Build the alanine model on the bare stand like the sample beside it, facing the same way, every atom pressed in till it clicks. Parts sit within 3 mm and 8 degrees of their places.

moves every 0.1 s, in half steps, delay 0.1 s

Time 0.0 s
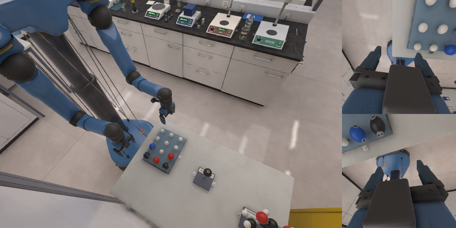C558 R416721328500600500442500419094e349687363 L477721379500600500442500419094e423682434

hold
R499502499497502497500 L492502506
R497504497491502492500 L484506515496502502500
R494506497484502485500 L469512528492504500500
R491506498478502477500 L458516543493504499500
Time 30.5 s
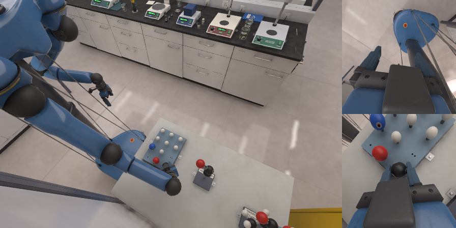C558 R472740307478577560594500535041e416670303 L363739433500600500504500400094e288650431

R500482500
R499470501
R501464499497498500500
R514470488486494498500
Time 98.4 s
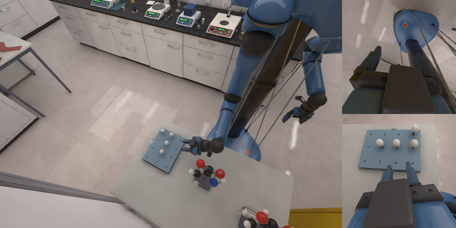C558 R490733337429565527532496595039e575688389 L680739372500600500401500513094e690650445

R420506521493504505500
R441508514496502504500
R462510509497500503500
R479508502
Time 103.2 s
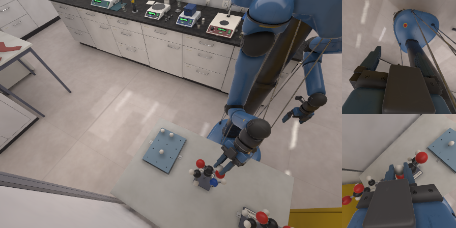C558 R533674283445570455451516586026e571686368 L680739372500600500401500513094e691650445

hold
hold
hold
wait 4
R500504500501500501500
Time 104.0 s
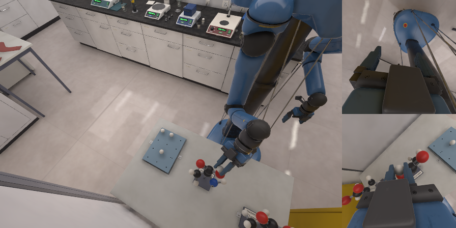C558 R533674283445570455451516586026e571686368 L680739372500600500401500513094e690650445

R501508499
R501510499
R503510500
R503510500
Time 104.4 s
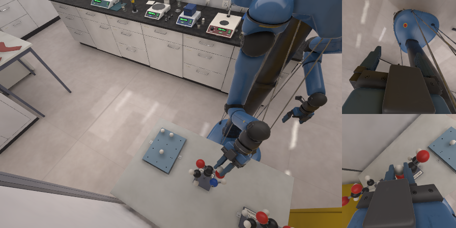C558 R534677282444570455451515586026e572686370 L680739372500600500401500513094e691650445

R501510499
R500506500
R500502500
hold
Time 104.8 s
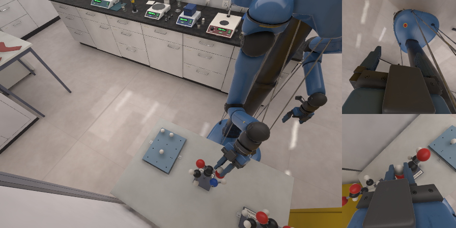C558 R534678282445570455451515586026e572687371 L680739372500600500401500513094e691650445

hold
R500506500
R501514499
R503520500
R503526497
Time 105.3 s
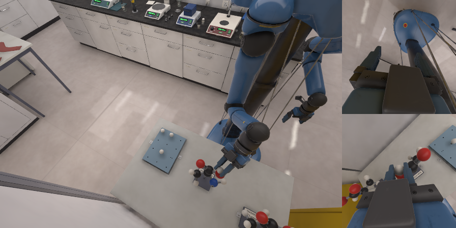C558 R534678282444569455451516586026e572687372 L680738372500600500401500513094e690650445

R503530497
R503532497
hold
R503532497507498495500
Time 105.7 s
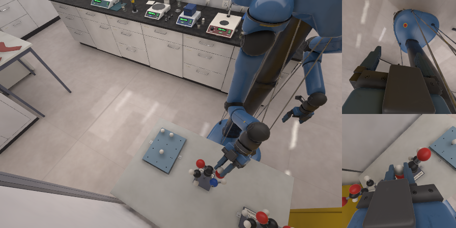C558 R534679282443568454451517585026e572687373 L680739372500600499401500513094e690650445

hold
hold
R501522499
R499512499
R499508499
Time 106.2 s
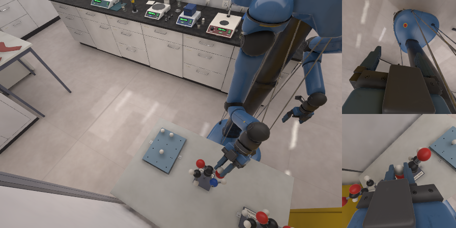C558 R534679282444569454451516585026e572687372 L680739372500600500401500513094e690650445

R500504500504498498513
R500502500
hold
R500500500501500499500
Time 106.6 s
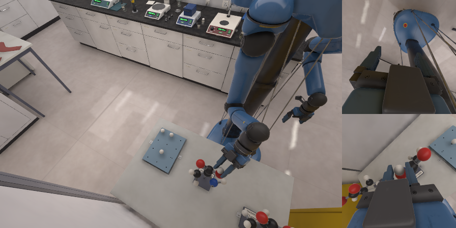C558 R534679282444570455450515585039e572687371 L680738372500600500401500513094e691650445

hold
R503496503
R507490507
R513482512
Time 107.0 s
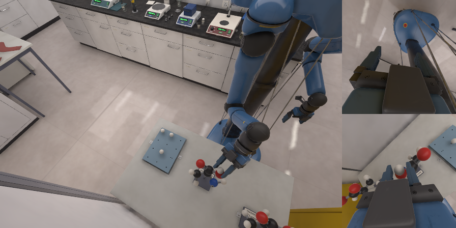C558 R535678283445570455450515585039e572687371 L680738372500600500401500513094e691650445

R515476516500502500500
R504462525494512500500
R484452535487522499500
R457466550484532496500
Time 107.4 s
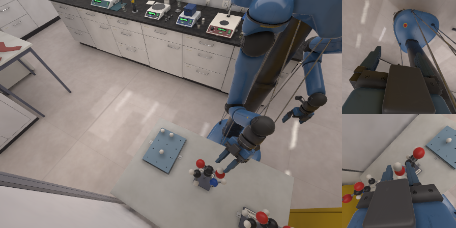C558 R535670288441568457458520589039e572687370 L680738372500600500401500513094e690650445

R430490564486540495500
R416524573494540495500
R415554574503534494500
R422572572508528494500
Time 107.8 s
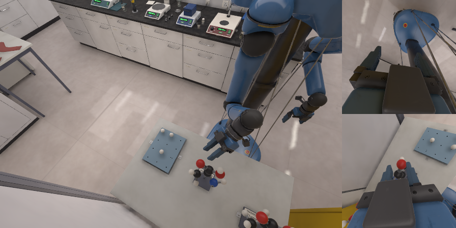C558 R519674303434569471485526595039e571688378 L680738372500600500401500513094e691650445

R429582574511522491500
R441586573514518488500
R445590574515518487500
R452592575514518485500
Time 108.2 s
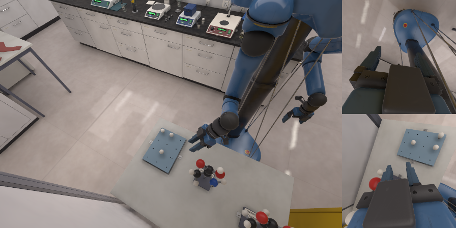C558 R503695322437577490504516599039e574688388 L680738372500600500401500513094e690650445

R458594578512518481500
R461594581511518480500
R462592582509518481500
R463588581509520481500
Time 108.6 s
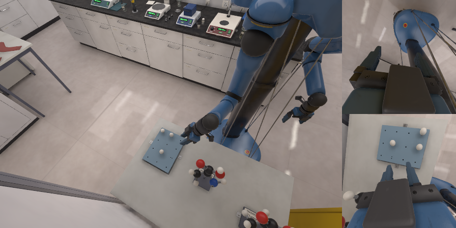C558 R496713337448585502517508598039e578688392 L680738372500600500401500513094e691650445

R462584579508520483500
R460570569505518486500
R461554557504514490500
R467540535503510494500
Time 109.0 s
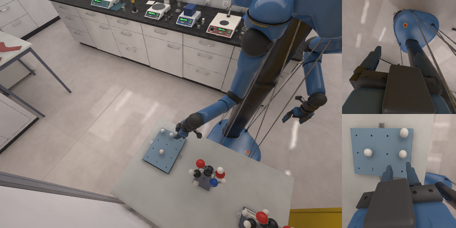C558 R487729353459590512531501595039e578688389 L680738372500600500401500513094e691650445

R478528518503506497500
R488516508
R494508503
hold
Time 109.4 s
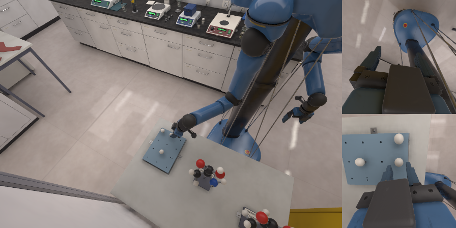C558 R484733355460591514533500594039e576688388 L680738372500600500401500513094e690650445

R500500500
hold
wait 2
R493514502
R487530505
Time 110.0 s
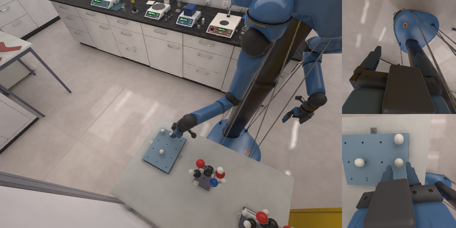C558 R483736355460591514533500594039e575688387 L680739372500600500401500513094e690650445

R485534505
R486532503
R489524503
R493516502499500501461
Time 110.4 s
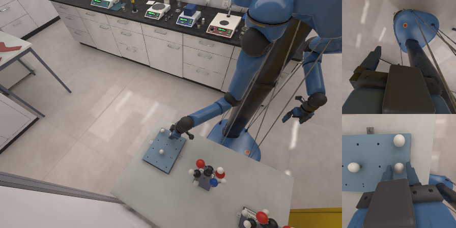C558 R480742356460591514533500594039e574688386 L680738372500600500401500513094e691650445

hold
hold
hold
R500500500
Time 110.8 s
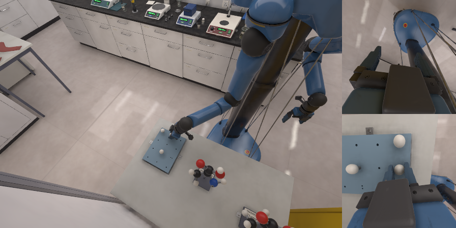C558 R480742356460590514533500594027e574688386 L680739372500600500401500513094e690650445

hold
R499498501
R500492500
R500482500
R500470500
